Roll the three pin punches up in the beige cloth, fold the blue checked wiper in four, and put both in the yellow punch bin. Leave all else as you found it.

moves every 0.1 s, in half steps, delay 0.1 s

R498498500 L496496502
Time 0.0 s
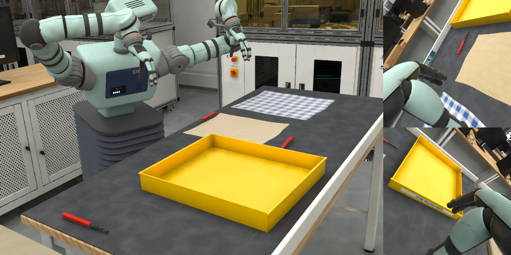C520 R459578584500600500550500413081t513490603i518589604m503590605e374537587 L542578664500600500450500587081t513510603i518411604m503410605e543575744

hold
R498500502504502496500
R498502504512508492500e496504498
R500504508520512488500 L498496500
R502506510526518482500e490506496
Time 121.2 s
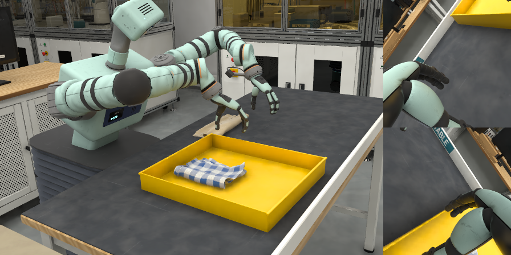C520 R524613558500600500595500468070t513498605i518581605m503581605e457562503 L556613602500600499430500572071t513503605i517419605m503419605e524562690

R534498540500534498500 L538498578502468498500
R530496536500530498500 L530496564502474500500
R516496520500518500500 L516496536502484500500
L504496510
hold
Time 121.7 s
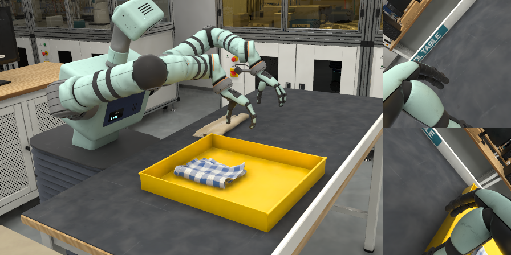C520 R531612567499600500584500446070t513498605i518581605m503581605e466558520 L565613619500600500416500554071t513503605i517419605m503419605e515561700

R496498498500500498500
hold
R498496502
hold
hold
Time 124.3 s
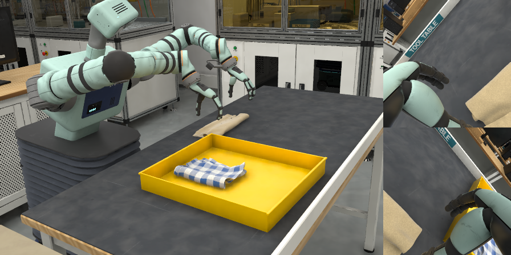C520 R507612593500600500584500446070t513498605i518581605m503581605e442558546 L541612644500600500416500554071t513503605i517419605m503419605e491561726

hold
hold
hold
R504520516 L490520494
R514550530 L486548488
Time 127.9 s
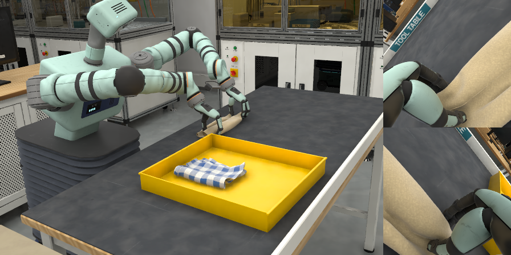C520 R511632599500600500584500446026t512514605i517552605m503554605e448570552 L538632642500600501416500554022t513484605i517450606m503448605e497564722

Rt500506500i500495500m500494500 Lt500492500i500507500m500505500
Rt500507500i500495500m500494500 Lt500491499i500508499m500505500
Rt500503500i500494500m500494500 Lt500490499i500508498m500505500
Ri500494499m500494499 Lt500491499m500505500
Ri500493498m500494499 Lt500496500m500506500
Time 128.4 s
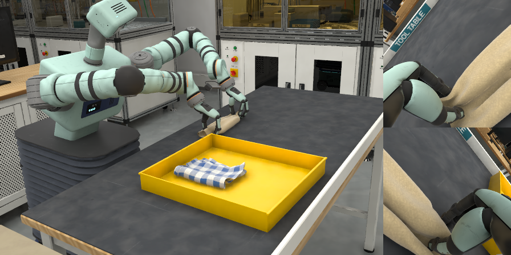C520 R510632599500600500584500446017t512516605i518545606m503546606e448570552 L538632642500600501416500554009t512478605i518459605m503455606e497564722

Ri500494498m500494500 Lt500497499m500506500
Rm500495500 Lt501489498i500504499m500502499
Rt501512498i500499499m500499499 Lt502477493i499511495m501505497
Rt502524494i499492496m501496497 Lt503467487i497517490m501507494
Rt503534489i498486493m501494495 Lt504466485i498519489m501508495
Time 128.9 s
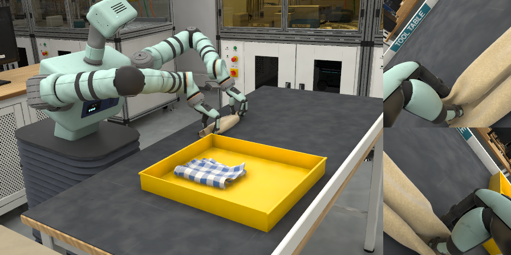C520 R510632599500600500584500446008t513518605i518538604m503539605e448570552 L538632642500600500416500554002t512475605i516461604m504460605e497564722

Rt503531487i498485492m501493495
Rt503529488m501492496
Rt503530487i497484491m501491496
hold
Rt503531487i497483490m502491496
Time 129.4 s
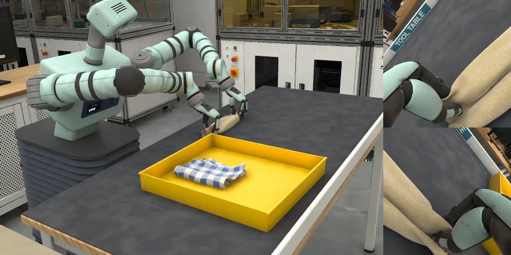C520 R511632599500600500584500446000t513524604i517537604m503538604e448570552 L538632642500600500416500554001t513474605i518461604m502460605e497564722

Rt503532486m502490495
hold
Rt503533486
hold
R498498500 L500496500
R498488498 L500488500
R498474498 L498474500
R496454500 L498452500m502509495
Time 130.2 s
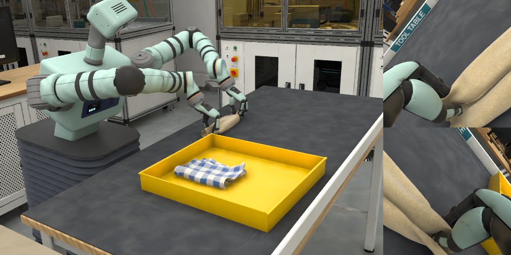C520 R511632599500600500584500446000t513525605i518537604m503538605e448570552 L539632642500600501416499554001t513474605i518461604m502460605e496564722

R494440500 L496438500t504468485
R496438500 L496438500i497520489
R498448500 L496448500
R498470498 L498470500
hold
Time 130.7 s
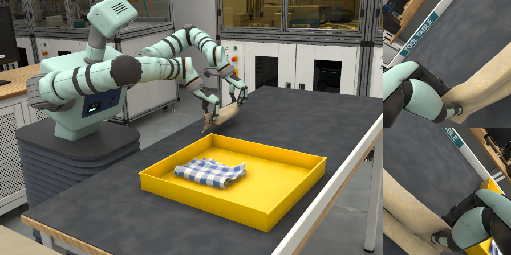C520 R511618599500600500584499446000t513525605i518537604m503537605e446562552 L538618642500600500416500554001t513474605i518461604m505460605e493562724

hold
hold
hold
hold
R496496500
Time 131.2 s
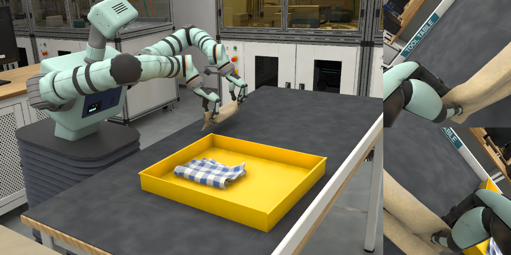C520 R511618599500600500584500446000t513525605i518537604m503537605e446561552 L538618642500600500416500554001t513474605i518461604m506460605e493562724

hold
hold
hold
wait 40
R496464500 L498462500
R496430496 L498430496
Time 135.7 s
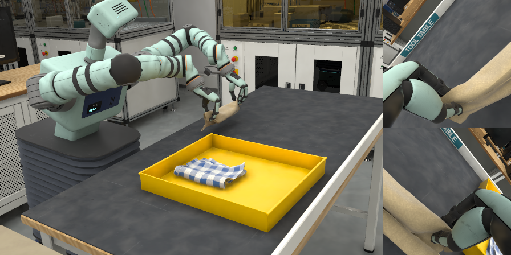C520 R511617599500600500584500446000t513525605i518538604m503537605e446561552 L539617642500600501416500554001t513474605i518461604m506460605e493562724

R496414478500502500500 L498414480
R498418458 L500416458500502500500
R500444430500502500500 L502442426500504500500
R502474408 L504472404e564498418
R502490398500504500500 L507490394500502498500
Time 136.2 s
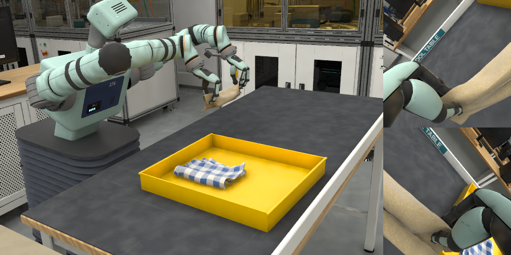C520 R511599587500600500583500445000t513525605i518538604m503537605e441552546 L539599630499600500417499555001t513474605i518461604m506460605e499561717

R501494396 L505492394500504498500
R500494398500502500500 L505494396498504498500
R500494400500504500500 L505494396
R500496400 L505496394498502498500
R500496398500504500500 L505496394498504498500
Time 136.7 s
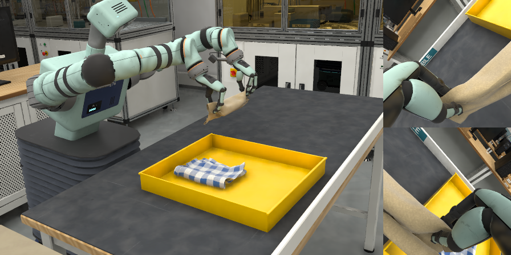C520 R513599559500600500582500442000t513525605i518538604m503537605e432557530 L542599601500600501418499557001t513474605i518461604m506460605e513561691

R501496396 L507496394498504498500e513502394
R500496400498502500500 L507498394498504498500
R500494400498504500500 L505496394
R500494402 L504496398498502498500
R498496414500502498500 L504496410498504498500
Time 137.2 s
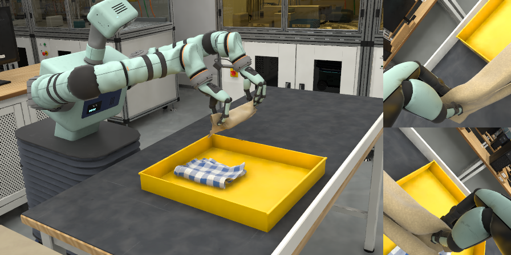C520 R514599531499600500580501440000t513525605i518538604m503537605e425562521 L544599571499600501420499560001t513474605i518461604m506460605e516562662

R498496432500502498500 L504494430
R498494462 L502494462
L500496490
hold
hold
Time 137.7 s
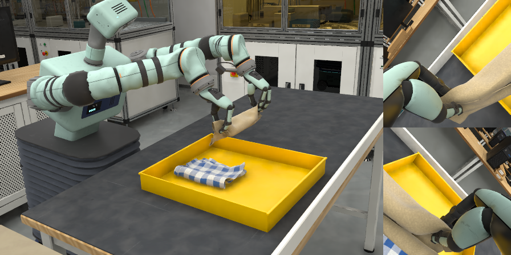C520 R514599518500600500579500439000t513525605i518538604m503537605e422565517 L545599558500600500421500561001t513474605i518461604m506460605e513563646

hold
hold
L498496504
R498494504 L500496506
hold
R496496504
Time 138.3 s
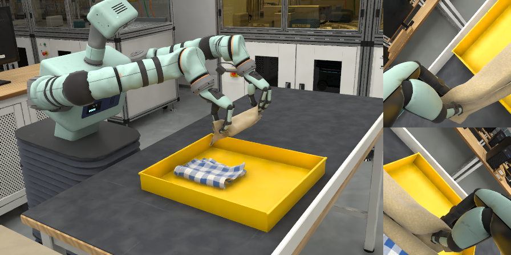C520 R514599519500600500579500439000t513525605i518538604m503537605e422564518 L545599559500600500421500561001t513474605i518461604m506460605e513563647

hold
hold
hold
L496494504
R496494504 L496494506 B501499500
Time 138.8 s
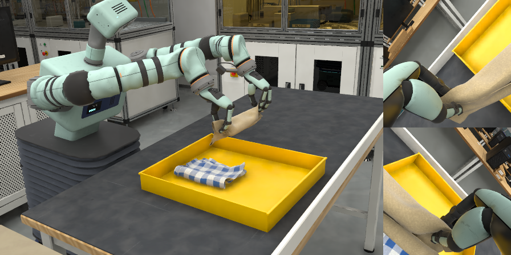C520 R514599519500600500579500439000t513525605i518538604m503537605e422564518 L545599559500600500421500561001t513474605i518461604m506460605e513564647

R494494508 L496494508 B502498500
R494496510 L494496510 B504498500
R494496510 L492496512 B505497500
R494496514 L494496516 B506496500
R490496516 L492496518 B507496500
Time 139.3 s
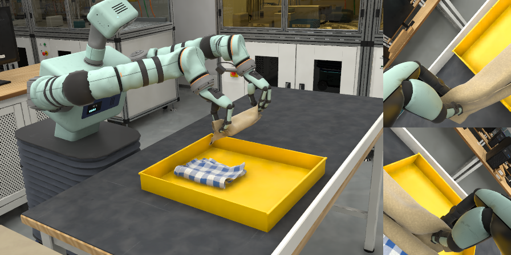C520 R514599519500600500579500439000t513525605i518538604m503537605e423564516 L545599559500600500421500561001t513474605i518461604m506460605e514563647

R488494518 L490494518 B508495500
R488494522 L490496522 B509494500
R488496522 L488496524 B510494500
R488496524 L488494524 B511493500
R488496526 L488494526 B512492500
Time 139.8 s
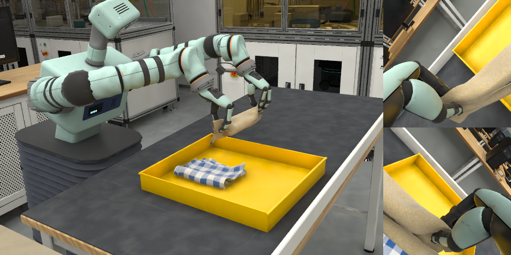C520 R514599519500600500579500439000t513525605i518538604m503537605e424563510 L545599559501600500421500561001t513474605i518461604m506460605e518563648

R486496526 L488494528 B512492500
R486496528 L486496528 B512492499
R486494530 L486494530 B513492500
R486494530 L486494530 B514492500
R486496532 L486496532 B514491500
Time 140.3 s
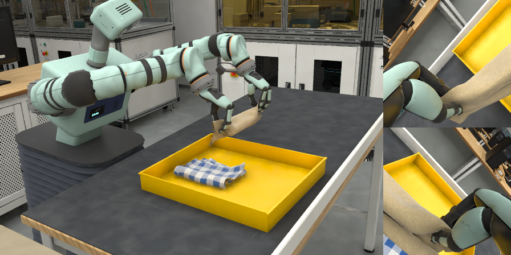C520 R514599519500600500579500439000t513525605i518538604m503537605e426561503 L545599559501600500421501561001t513474605i518461604m506460605e522562648

R486496530 L486496532 B514491500
R484496530 L484494530 B514491500
R484496532 L486494530 B514491500
R484494530 L486496530 B514491500
R486494530 L486496530 B514492500
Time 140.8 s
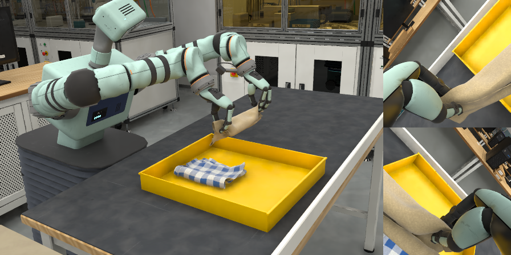C520 R514599519500600500579500439000t513525605i518538604m503537605e430559496 L545599559501600500421501561001t513474605i518461604m506460605e526561648

R486496528 L488494530 B513492500
R486496528 L488494530 B512492499
R486494526 L486494528 B512492499
R486494526 L486494524 B512493500
R488496522 L488496522 B511493500
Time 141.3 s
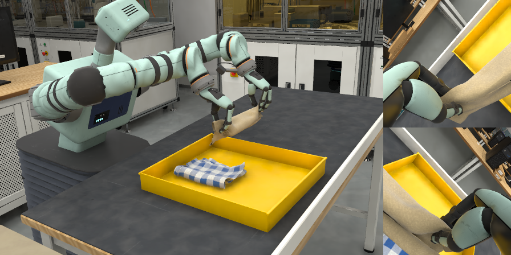C520 R514599518500600500579500439000t513525605i518538604m503537605e434557489 L545599558501600500421501561001t513474605i518461604m506460605e528560648

R490496522 L490496522 B510494500
R490496520 L490496520 B509494500
R490496518 L490494520 B508495500
R490496514 L492494516 B507496500
R492494512 L494494514 B506496500
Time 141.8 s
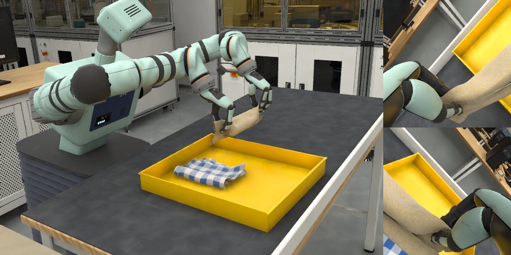C520 R515599518500600500579500439000t513525605i518538604m503537605e437555485 L546599558500600500421500561001t513474605i518461604m506460605e530560648

R494494512 L494496510 B504497500
R494496508 L494496506 B503498500
R494494506 L494494506 B502498500
L496496504
R496496500
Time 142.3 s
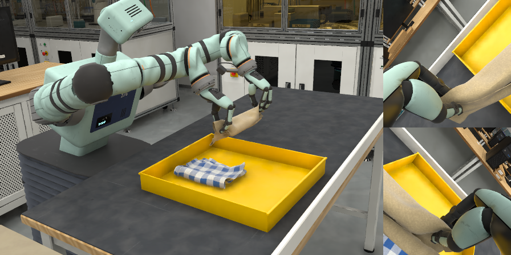C520 R515599518500600500579500439000t513525605i518538604m503537605e438554483 L546599558500600500421500561001t513474605i518461604m506460605e530559648

L498494502
hold
hold
hold
hold
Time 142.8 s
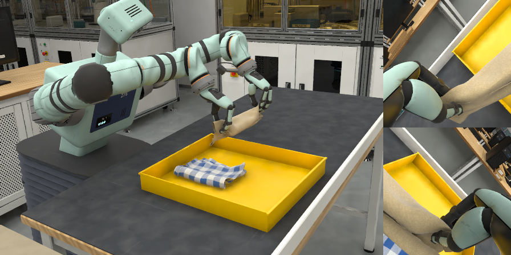C520 R515599518500600500579500439000t513525605i518538604m503537605e438554483 L546599558500600500421500561001t513474605i518461604m506460605e530559648

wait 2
R514496476 L514496478
R532496452 L532496452
R544498434 L544498434
R548498426 L548496426
R550498424 L548494424
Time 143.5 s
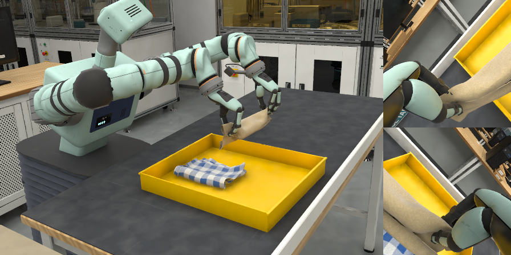C520 R521599510500600500579501439000t513525605i518538604m503537605e439558482 L552599549500600501421499561001t513474605i518461604m506460605e532561639

R550496424 L548494426
R550496424 L550496426
R548498422 L550498424
R542508420 L542504422
R532518422 L530516422
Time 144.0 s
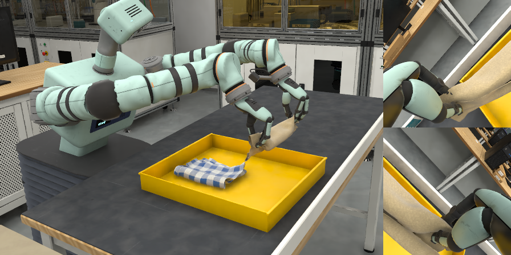C520 R536599489499600501579501439000t513525605i518538604m503537605e445565485 L567599529499600501421499561001t513474605i518461604m506460605e531565615

R506536428 L506534428
R482552440 L482552442
R466564458 L466564460
R458570478 L460572480e498532486
R460570502 L460570502
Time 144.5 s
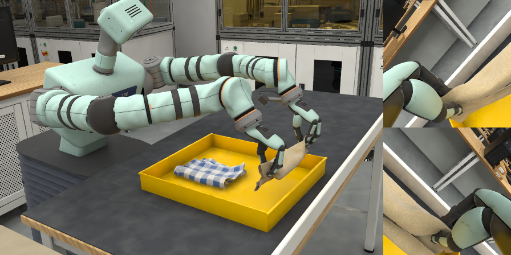C520 R537612471500600500579500439000t513525605i518538604m503537605e443573481 L568612511500600501421499561001t513474605i518461604m506460605e526573597

R466564520e480526482 L464564520
R470554524 L470552526
R474540520 L474542522
R484524512 L484524512
hold
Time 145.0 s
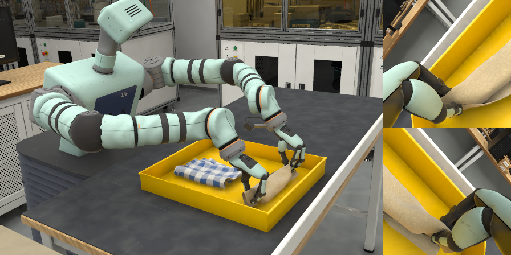C520 R528629474500600500579499439000t513525605i518538604m503537605e435580475 L559629514501600500421501561001t513474605i518461604m506460605e529578603

L498498504
hold
hold
hold
hold
